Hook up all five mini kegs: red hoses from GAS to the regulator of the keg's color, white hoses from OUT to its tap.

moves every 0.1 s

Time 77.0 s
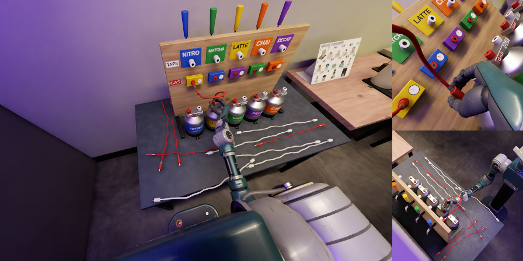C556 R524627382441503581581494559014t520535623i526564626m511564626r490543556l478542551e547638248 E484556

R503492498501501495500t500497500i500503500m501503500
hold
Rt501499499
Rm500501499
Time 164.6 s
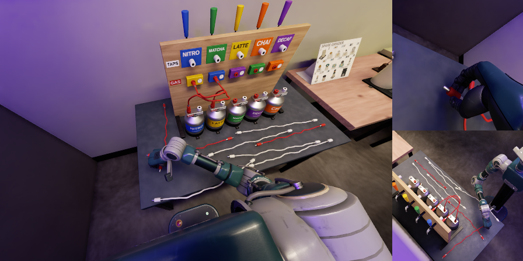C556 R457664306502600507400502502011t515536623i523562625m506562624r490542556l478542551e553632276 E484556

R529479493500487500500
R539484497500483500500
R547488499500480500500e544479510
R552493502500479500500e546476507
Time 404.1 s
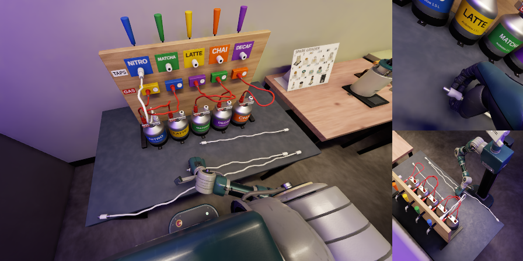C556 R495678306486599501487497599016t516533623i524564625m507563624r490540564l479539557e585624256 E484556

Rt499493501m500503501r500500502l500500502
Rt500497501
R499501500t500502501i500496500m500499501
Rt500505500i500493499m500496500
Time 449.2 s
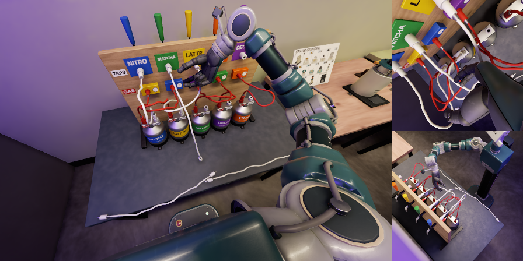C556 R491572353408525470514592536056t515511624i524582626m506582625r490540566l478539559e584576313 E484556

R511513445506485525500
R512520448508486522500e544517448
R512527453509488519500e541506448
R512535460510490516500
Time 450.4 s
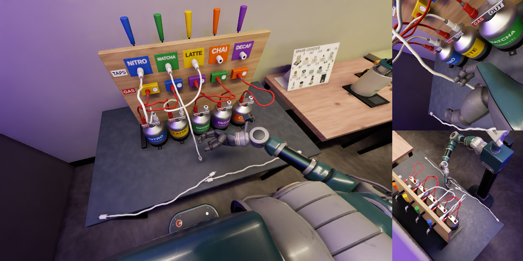C556 R509630317411515458467542584056t515511624i524582626m506582625r490540566l478539559e610597254 E484556

R513556495525512495500
R512552496524514494500
R512550497523515493500
R512548498520514493500
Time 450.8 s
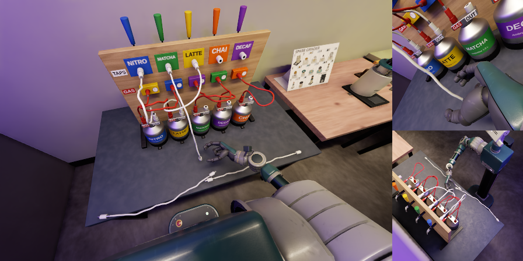C556 R515654317407533486489511599056t515511624i524582626m506582625r490540566l478539559e598612231 E484556

R512546500516511494500
R509541503512508496500
R503532505507505498500
R495521505503502498500
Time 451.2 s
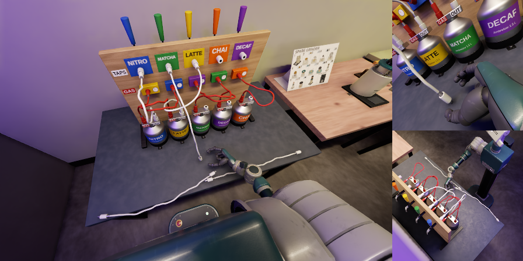C556 R519670319408538501500497600056t515511624i524582626m506582625r490540566l478539559e580623220 E484556

R489512503501501499500
R489505501
hold
R498499500501500499500
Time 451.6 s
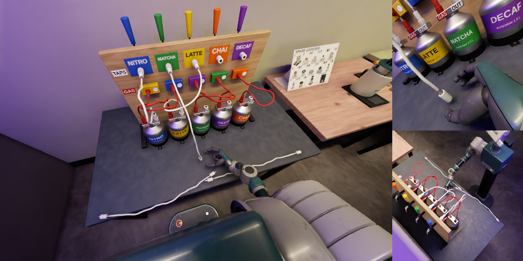C556 R515672320408539502500496600056t515511624i524582626m506582625r490540566l478539559e576626221 E484556

hold
R499500499500500500500
Re496501499
R499499500e484506495
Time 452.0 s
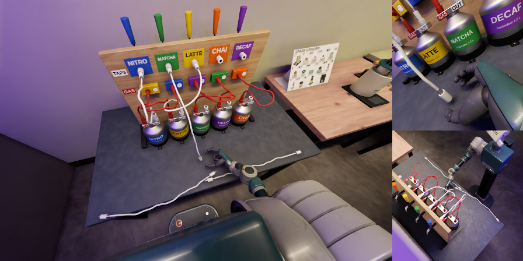C556 R515673320408539502500496600056t515511624i524582626m506582625r490540566l478539559e575626221 E484556

Re472510492
Re466512492
Re464511494
Re462510497
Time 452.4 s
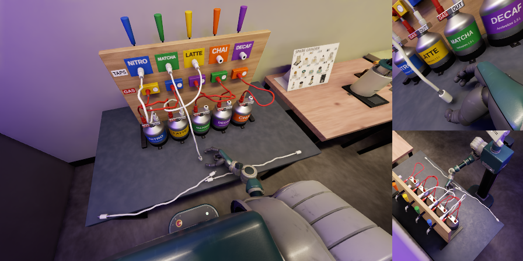C556 R515672320408539502500496600056t515511624i524582626m506582625r490540566l478539559e562630217 E484556

Re462509500
Re474506501
hold
hold
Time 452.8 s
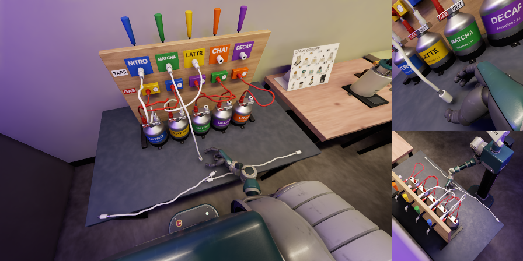C556 R516672320408539502500496600056t515511624i524582626m506582625r490540566l478539559e551633217 E484556

R493500501t500503500i500498500m500498500e506499501
R486500501t500508500i500492500m500492500e510498501
R484501500499500499500t500512500i500488500m500488500e508498500
R485501500t501510499i499495499m500496499r500500499e506499501
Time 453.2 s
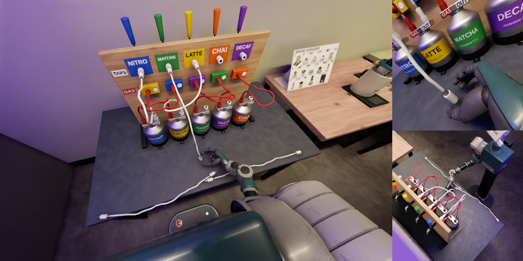C556 R511673320408540502500496600043t515518624i524575626m506575625r490540566l478539559e553632217 E484556

R488501500t500499500i500498500m500499500r500501500e505500501
R491501499t500501500i500498500m500498500r500500501e505500501
Rt500509499i500493499m500494499r500500499l501500499
Rt502526493i499486497m500487496r500500497l501500498
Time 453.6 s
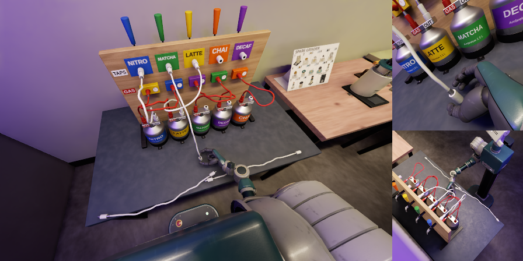C556 R507673320408540502500497600028t515526623i524569625m506570624r490540565l479539559e555632217 E484556

Rt500501500i500499500m500499500r500500501l501500500
Ri500504501m500503502r500500501l500500501
Rt499487504i500507502r500500502
Rt500494502i500503501
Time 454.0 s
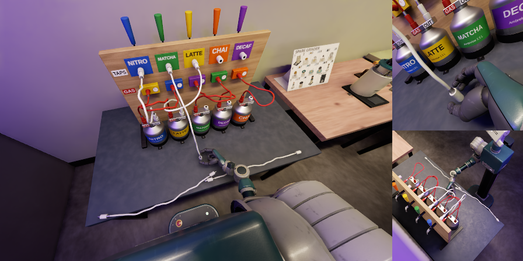C556 R507673320408540502500497600032t515523624i523571626m506570625r490540566l479539559e555632217 E484556

hold
R499500500t500505500i500496500m500497500
R499500502t500508500i500490500m500492500e505500503
R499500503i500488500m500488500e508499505
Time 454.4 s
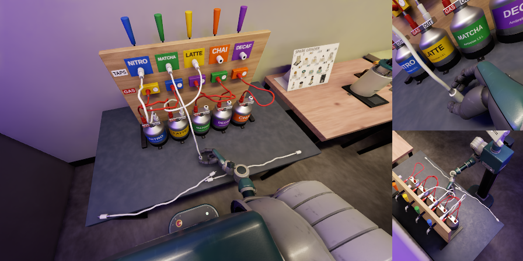C556 R507673321408540502500497600022t515528625i524565626m506565626r490540566l479539559e556632218 E484556

Rt500506500i500493500m500495500e506499503
Rt500506499i500496499m500495499
Rt500506498i500496499
Rt501514495i499492497m500493497r500500497l500500498
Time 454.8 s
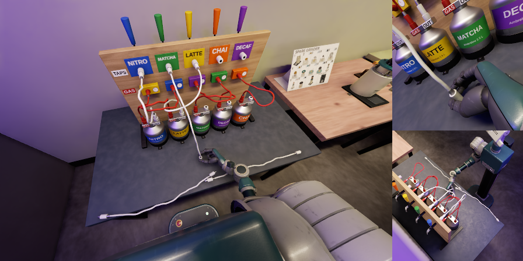C556 R507673321408540502500497600013t515531624i524559626m506561625r490540566l479539559e557632218 E484556

Rt502521492i498488496m500489495
Rt502521492r500500497l501500497
Rt502522492i498489496m499489495r500500497
Rr500500497l501501498
Rt502521493r500500497l501500498
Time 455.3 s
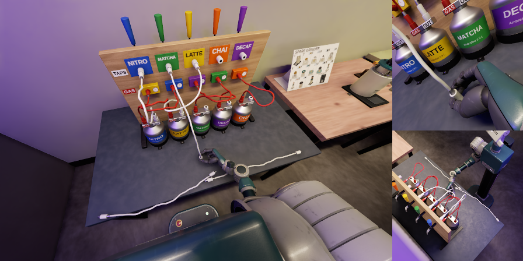C556 R507673321408540502500497600011t515533624i524558625m506560625r490540562l479540556e557632218 E484556

Rt502520493r500500497l500500498
Rt502519494i498490497m499490496l500500498
Rt502518494i498491497m499491496r500501497l500500498
Rt502516495i498492497l500501498
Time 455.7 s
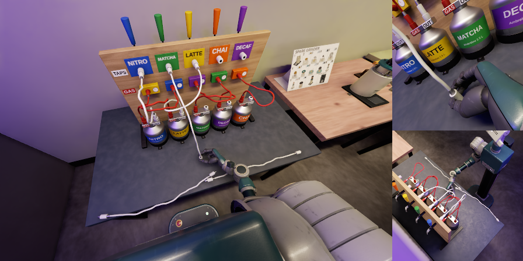C556 R507673321408540502500497600011t515533624i524558626m506560625r490540558l479540553e557632218 E484556

R500495499499501499500t501515495m500492497e508498498
R501491497497502498500i499493497m500493497r499501499l500501499e516494495
R501491495495504496500t501514495l500501499e523490493
R501494494492507493500t501515495r500501499e522489491
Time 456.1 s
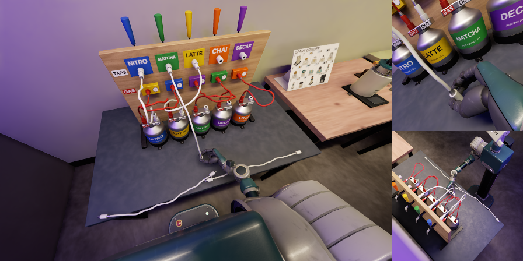C556 R508670320410544503505503600011t515532624i524558625m506560625r490541557l478541552e563630216 E484556

R501494493490509491500t502516495i499492498m500492497r500501499e518489490
R501494493488511490500t502519494i498491497m500491496r500502499e504493487
R501496492486513488500e481499483
R502498491484514486500e466503483
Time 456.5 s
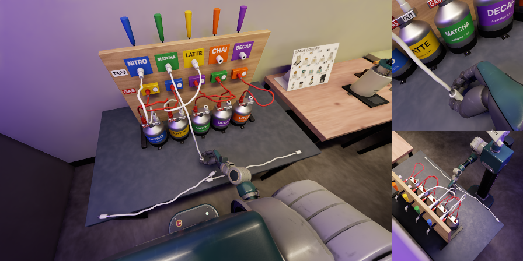C556 R509669317420559508524520595011t515532624i523557625m506560625r490543556l478542551e563627210 E484556

R503500492484515486500t502518494e465504489
R504503493484515486500e472505496
R503504494485514487500t502516494i499492497m499492496e481506504
R502504495486512488500t502516495i499493497e491507510
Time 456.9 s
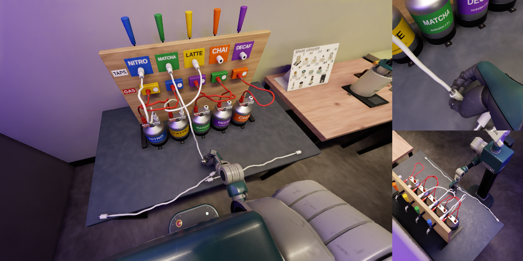C556 R511671314435575508548533581011t515532624i523557625m506560625r490543556l478542551e551629208 E484556

R501505496488510490500e497506513
R500505497491507492500t502518494i499492497e501506513
R500507497494504495500t502519493m500491496e504504510
R500509498497502497500t502520493i498491497e506502506
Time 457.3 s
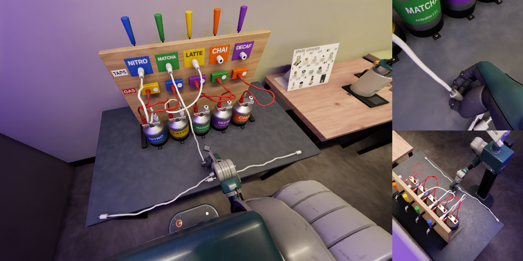C556 R512673312443582505559537572011t515532624i524557625m506560625r490543556l478542551e551631212 E484556

Re505500503
R499502499
hold
hold
Rt502514496i499494498m499493497
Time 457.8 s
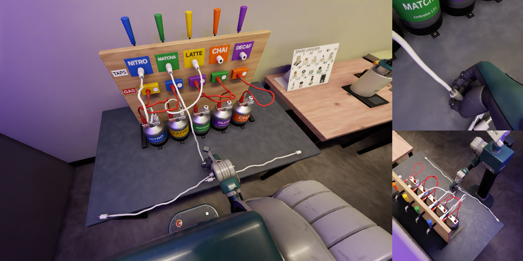C556 R512675312444583504560537571011t515532624i523557625m506560625r490543556l478542551e552631213 E484556

Rt500505499i500498499m500498499
Rt500499500i500501500m500501500
Rt500499500m500501500
Rt500499500i500502500m500502500
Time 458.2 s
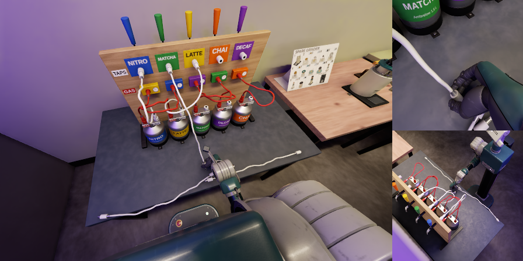C556 R512675312444583504560537571015t515530624i523558625m506561625r490543556l478542551e552631213 E484556

Rt500498500i500503500m500502500
Rt500495500i500508500m500506500r500499501l500499501
Rt501488499i500513500m500511500r500500503l500499504
Rt501487500i500516500m500513500r500499504l500499503
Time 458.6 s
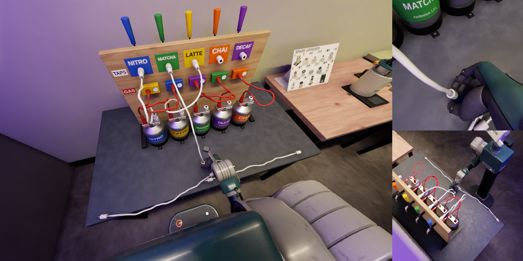C556 R512675312444583504560537571032t515522624i523569625m506570625r490543558l478541553e552631213 E484556

Rt500491500m500510500r500498507l501499505
Rl501499504
Rr500500503l501499504
Rr500500502
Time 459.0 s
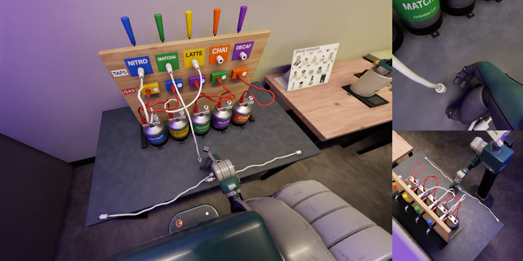C556 R512675312444583504560537571046t515516624i523577625m506577625r490541564l479539558e552631213 E484556

Rr500500502
R500499500l500500501
R504493499e513499504
R508487499e526497507
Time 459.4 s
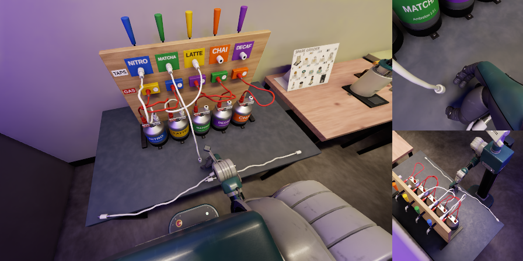C556 R514672312444583504560536571046t515516624i523577625m506577625r490541566l479539559e554631213 E484556

R511485499e530495509
R510485499e528495509
R505490499e518497507
Re507499503
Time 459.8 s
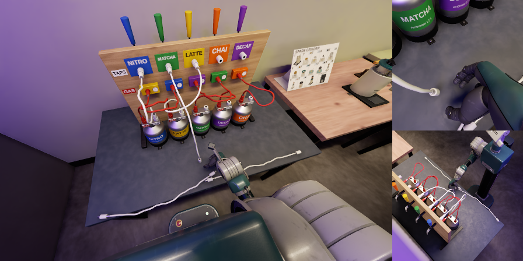C556 R517667312444583504560537571046t515516624i523577625m506577625r490541566l479539559e565629216 E484556

hold
hold
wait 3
R500501500
hold
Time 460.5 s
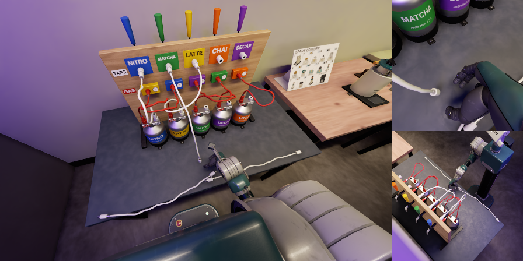C556 R517667312444583504560537571046t515516624i523577625m506577625r490541566l479539559e565629217 E484556

R499500500
hold
hold
R504493499t500495500i500505500m500505500
R508486499
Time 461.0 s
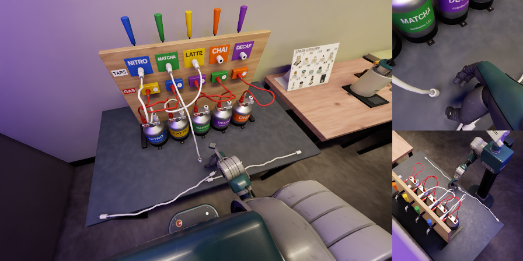C556 R518666312444583504560537571051t515514624i523580625m506580625r490541566l479539559e566629217 E484556

R505488498500499498500t500496500
R498494497502497495500
R493498497504494490500
R491501497506491485500
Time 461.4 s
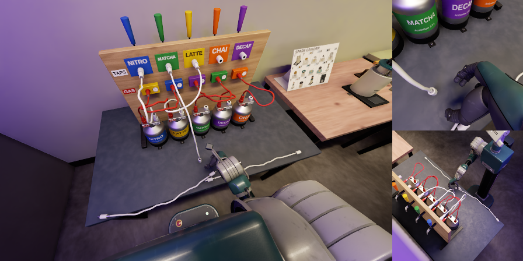C556 R518663311451587504559530575056t515511624i524582625m506582625r490541566l479539559e567628217 E484556

R490502498507488482500
R490503498508485479500e505501510
R490503498509484477500e506501510
R490503497509485477500e503501508
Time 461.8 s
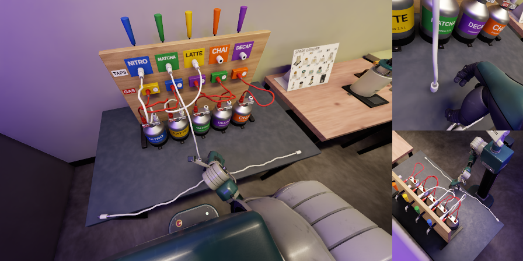C556 R515665310482598509544500590056t515511624i524582625m506582625r490541566l479539559e567629221 E484556

R490504496509485477500e502502507
R490504497509484477500e503502507
R491504497509484477500e503501508
R491504496510485477500e504501508
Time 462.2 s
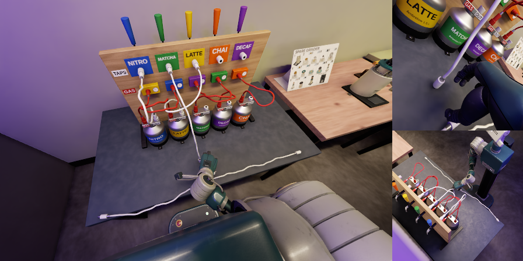C556 R513667309514597522517476595056t515511624i524582625m506582625r490541566l479539559e568630224 E484556

R491505496510485477500
R491505496509484478500
R491505496509484478500
R492505496509485477500
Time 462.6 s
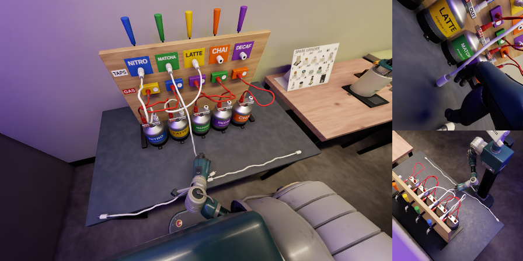C556 R510668308535585538488463592056t515511624i523582625m506582625r490541566l479539559e570631227 E484556

R492506496509485477500
R492507496509484477500
R493507496509484477500
R493506496509485477500e507499513
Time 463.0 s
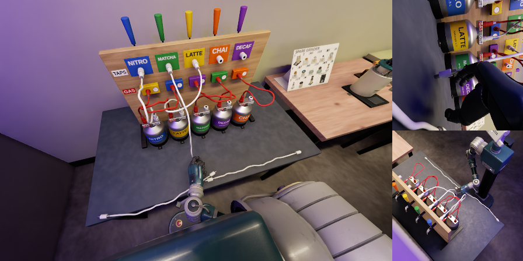C556 R507670307552559562450463578056t515511624i523582625m506582625r490541566l479539559e571631231 E484556

R493507496509485477500
R494507496509484477500
R494507496509484478500
R494507497509485478500
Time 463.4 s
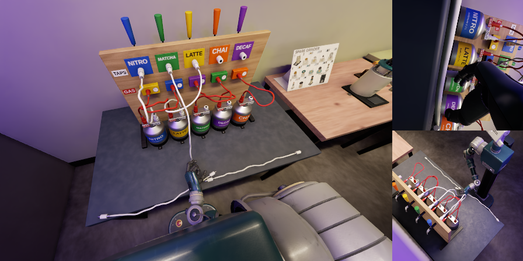C556 R505672307551531580423476558056t515511624i523582625m506582625r490541566l479539559e574631236 E484556

R495507497509485477500
R496507497509485477500
R496507499508486480500
R496506501507487482500
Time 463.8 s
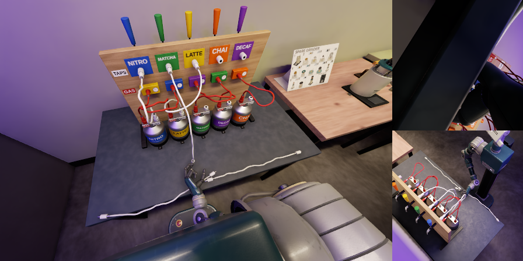C556 R503674306538505592408498538056t515511624i523582625m506582625r490541566l479539559e577630241 E484556

R498504504505490486500
R499503507503494491500
R500502505502497495500
hold
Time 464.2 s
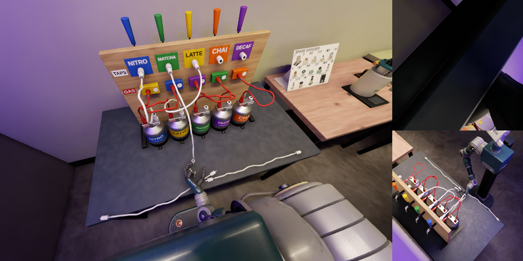C556 R502675309530497595405508530056t515511624i523582625m506582625r490541566l479539559e579629244 E484556

hold
hold
R491500498
R484499496500500500500t501500500
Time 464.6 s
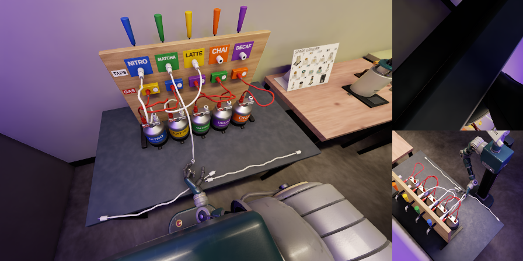C556 R500675308530497595405508530056t515511624i523582625m506582625r490541566l479539559e578629244 E484556

R483494497499500500500
R486489502497502501500
R492486506492505502500
R496485508487507503500
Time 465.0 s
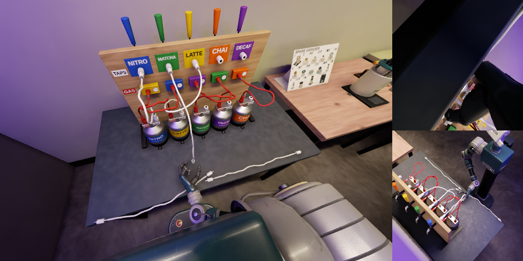C556 R496670310535506593407509534056t515511624i523582625m506582625r490541566l479539559e575630242 E484556

R499484509482508505500e501499494
R500483509478508506500e501500496
R501484510475507507500e501500500
R501485509474506509500e501500505
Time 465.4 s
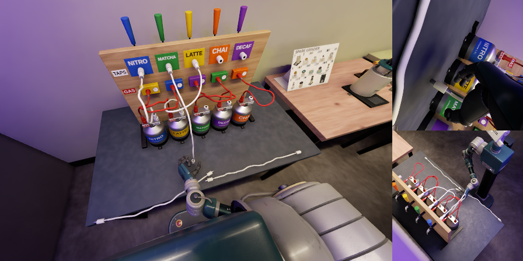C556 R496665313543541581410513541056t516511624i523582625m506582625r490541566l479539559e575630240 E484556

R503488509474505510500t499500500e503499513
R506492509474504510500
R507496508474503511500
R507500506474503512500
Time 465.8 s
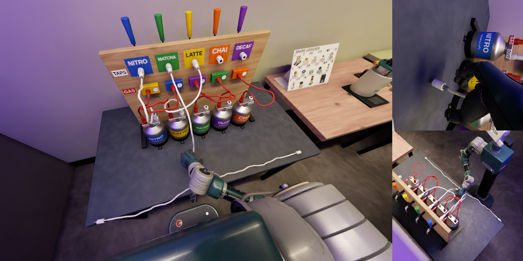C556 R499663316537574556410514541056t515511624i523582625m506582625r490541566l479539559e577629247 E484556

R507503505474502512500
R506504506474501512500
R505504506474501513500
R504505506474501514500
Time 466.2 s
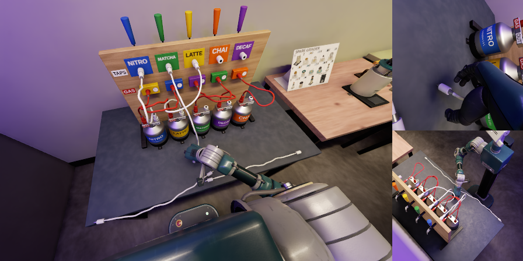C556 R501665318521595522408512537056t515511624i523582625m506582625r490541566l479539559e583625258 E484556

R503505507474501514500
R503504508474501514500
R503504508474500514500
R502504508475500515500e499496515
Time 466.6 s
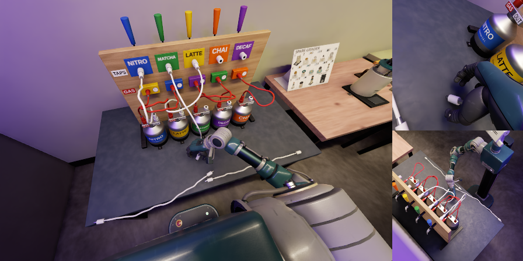C556 R502667320501599484406506535056t515511624i523582625m506582625r490541566l479539559e586621267 E484556

R501504508475500516500e492501512
R501504507475500516500e487504512
R501504507475500515500e483506513
R500504507475500516500
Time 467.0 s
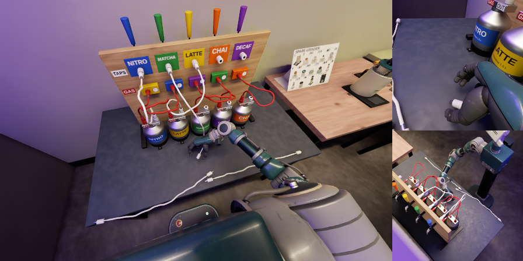C556 R502669323478584450406496534056t515511624i523582625m506582625r490541566l479539559e581622273 E484556

R500505507475500516500
R500506507476499515500
R499506507478499514500
R498506506481500512500
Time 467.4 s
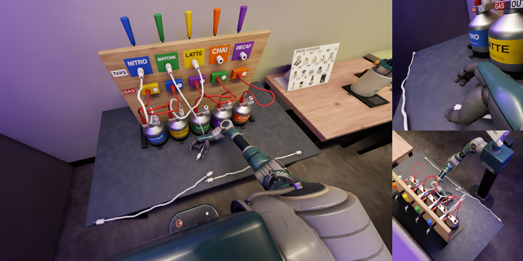C556 R501670325462555425408486536056t515511624i523582625m506582625r490541566l479539559e570625281 E484556

R497507502485500509500
R497506499489500506500
R497504498494500503500
R499502498
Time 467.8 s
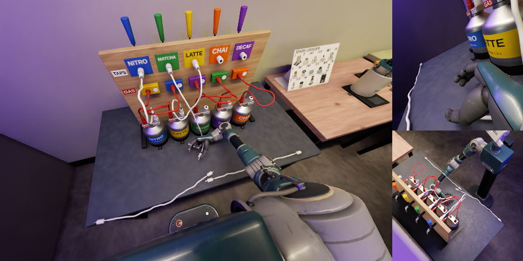C556 R500671326458541419409483538056t515511624i523582625m506582625r490541566l478539559e562625286 E484556

hold
hold
hold
R505502501t500505500i500495500m500495500
